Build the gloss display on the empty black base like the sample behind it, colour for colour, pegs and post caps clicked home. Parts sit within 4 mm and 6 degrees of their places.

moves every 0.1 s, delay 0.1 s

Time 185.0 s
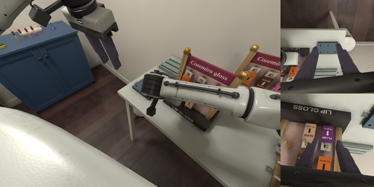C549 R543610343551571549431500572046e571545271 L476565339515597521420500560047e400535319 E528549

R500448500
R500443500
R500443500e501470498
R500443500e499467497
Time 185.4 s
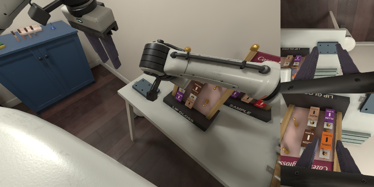C549 R543586342551571549431500572046e573533271 L476564339515597521420500560047e400535319 E528549

R501443500e496459495
R500448500e493454492
R500454500e492459491
R500465500e495475493
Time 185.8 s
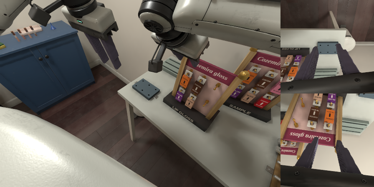C549 R543564342551571549431500572046e571516269 L476565339515597521420500560047e400535319 E528549

R500476501e496486496
R500489501e498495499
hold
hold
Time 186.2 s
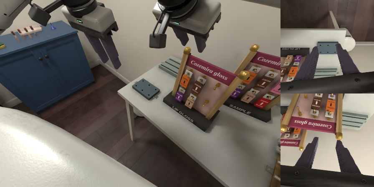C549 R543550342551571549431500572046e569509267 L476565339515597521420500560047e400535319 E528549

hold
B500500501
B499500510
B496500527
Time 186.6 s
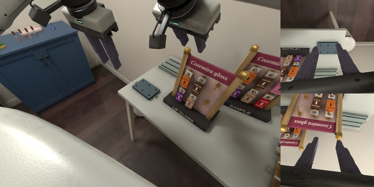C549 R542550342551571549431500572046e570509267 L476565339515597521420500560047e400535319 E528549

B493500544
R497499500 L497499500 B492500555
B491499560
L500500500 B492499558
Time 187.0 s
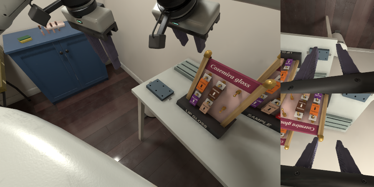C549 R542550343551571549431500573046e571509265 L476565339515597521420500560047e403535321 E528549

B493500548
B495500533
R501500500 B498500515
R503500499 L503500500 B506500504
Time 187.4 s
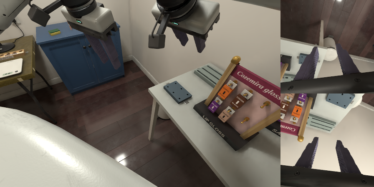C549 R542550342551571548431500573046e570509267 L476565339516597521420500560047e401535319 E528549

B518500503
B532500509
B544500514
B553501517
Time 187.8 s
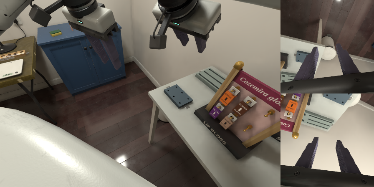C549 R543550342551571549431500572046e570509267 L476565339515597521420500560047e400535320 E528549

B558501519
R500501501 B560501519
B559501519
B555501518
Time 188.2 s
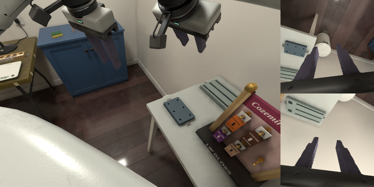C549 R543550342551571549431500573046e570509267 L476565339515597521420500560047e400535319 E528549

B548501515
R499499499 B537501512
B525500508
B512500504
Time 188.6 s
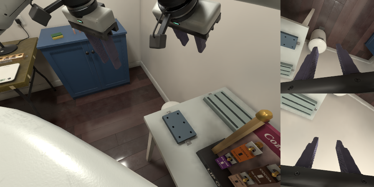C549 R543551342551571548431500573046e569509265 L476565339515597521420500560047e400535317 E528549

L499499498 B502500498
B498500489
B499500479
B500500470
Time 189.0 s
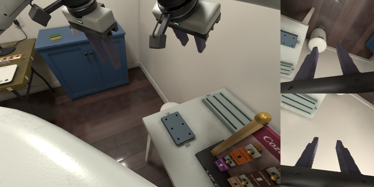C549 R543550342551571549431500572046e569509268 L476565339515597521420500560047e400535318 E528549

R502501501 L502501501 B501500461
L501500500 B501500452
R501500499 B501500445
L501500500 B500500438
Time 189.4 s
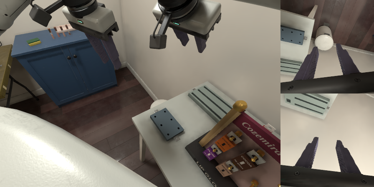C549 R543550342551571549431500572046e569509268 L476565339515597521420500560047e398535317 E528549

R501500500 B500500432
B500500428
B500500425
B500500422
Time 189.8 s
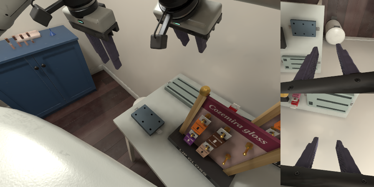C549 R543550342551571549431500572046e569509269 L477565339515597521420500560047e397535316 E528549

R500500499 B500500421
B500500421
B500500422
B500500425
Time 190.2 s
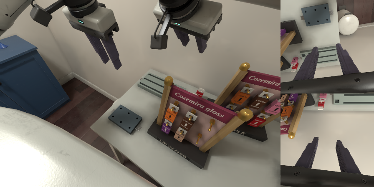C549 R543550342551571549431500572046e570509267 L477565339515597521420500560047e400535319 E528549

B500500429
B500500434
B500500440
B500500447
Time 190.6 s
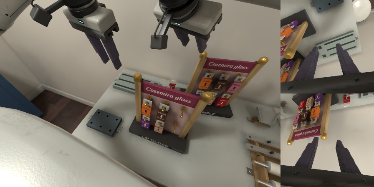C549 R543550342551571549431500572046e570509267 L477565339515597521420500560047e400535319 E528549

B500500455
R499500501 B500500463
B500500472
R499500500 L499500500 B500500481
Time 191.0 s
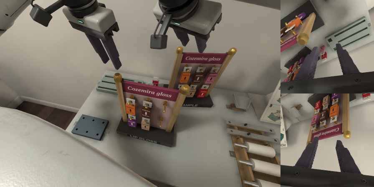C549 R543550342551571549431500572046e569509268 L477565339515597521420500560047e399535318 E528549

B500500491
R498499500 L499500500
hold
R500500500 L499500500
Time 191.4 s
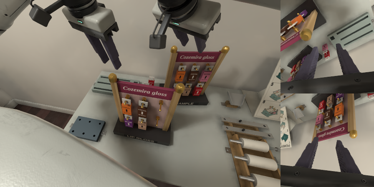C549 R542550342551571549431500572046e570509267 L476565339515597521420500560047e400535319 E528549

hold
hold
hold
R507502492499498501500e512494494 L505508505500498500512
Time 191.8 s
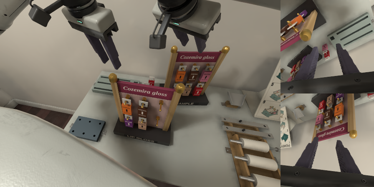C549 R543550342551571549431500572046e570509267 L476565339515597521420500560047e400535319 E528549

R515504482497497502500e525489487 L511518511500495500500
R525506473495495503500e539493482 L518527517500493500500
R531507465493494504500e549500477 L523534522500491500500
R535509460492493505500e553505471 L526539525500489500500
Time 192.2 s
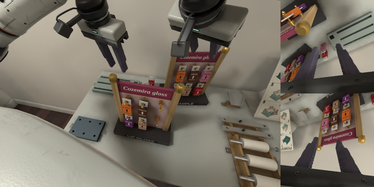C549 R551552333546575548427501568046e580506262 L482574345513597522415500553053e403538321 E528549

R537510458492493505500 L527542526501488500500
R537509457491493505500 L528542526501488500500
R537509456491493505500 L528542526501488499500
R537509456491492505500 L527542527501489499500
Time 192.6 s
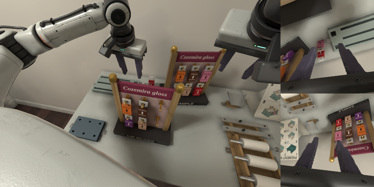C549 R566556314535583543419502559046e603510247 L494592356509597524407500537059e415545326 E528549

R537509456491492505500e537513449 L527542527501489500500
R538509456491493505500 L525539524501489500500
R538509456491493505500 L522533521501491499500
R537509456491493505500 L516524516501493499500
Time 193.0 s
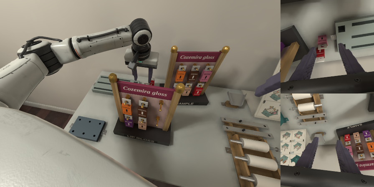C549 R582560295523590537413502549046e619516224 L505610367505597525402499521059e429553329 E528549

R537509457491493505500 L511516510501495499500
R534507460492493504500 L506508506
R529507464493494504500
R522505474495496503500 L499500500500500500500
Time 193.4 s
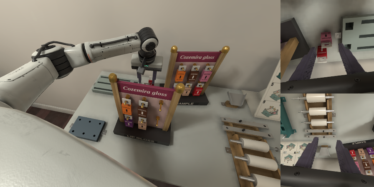C549 R596563279513595529408501540046e626524200 L509616371504597526401500515059e435556329 E528549

R515503483497497501500
R507501492498498500500
hold
R500500500
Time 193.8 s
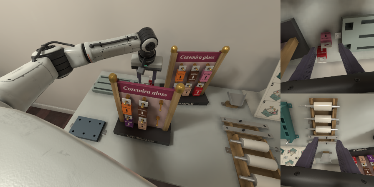C549 R603565270509597525406500534046e626528190 L509616371504597526401500515059e435556329 E528549

hold
L501501500
L501511500500502500500
L502522500500504500500e499506498
L502529502500504500500e500507498
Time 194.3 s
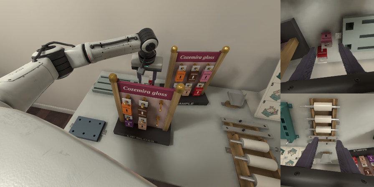C549 R603565270509597524406500535046e626527191 L509617371504597526401500516059e435557329 E528549

L502529504
L501526503
L501520502
L500511502
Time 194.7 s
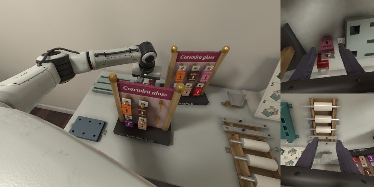C549 R603565270509597524406500535046e626527190 L510630372505597525402500520059e436561328 E528549

hold
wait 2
L500500500500500500473
hold
hold
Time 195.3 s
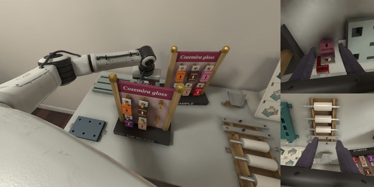C549 R603565270509597524406500535046e626527191 L510633372505597525402500520059e437562328 E528549

hold
hold
hold
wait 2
L500487499
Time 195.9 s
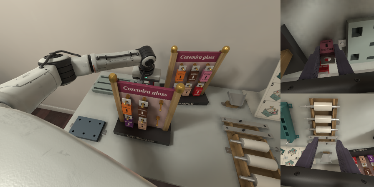C549 R603565270509597524406500535046e626527191 L510633372505597525402500520034e437562328 E528549

L498474498
L490462493
L483455486
R500500500 L478449482
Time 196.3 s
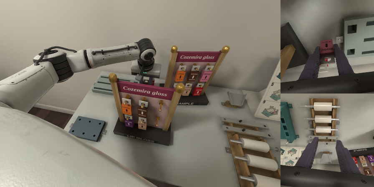C549 R603565270509597524406500535046e626527190 L508623371505597526402500520034e434558328 E528549

L475447479e473477499
L474447478e474475498
L474448478
L474448478499501501500
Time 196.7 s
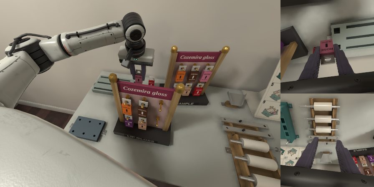C549 R603565270509597524406500535046e626527191 L498600362506596526402500520034e422549328 E528549

L474447478
L474447478e479467494
L474447478e477459490
Re500498499 L473446478e479459487
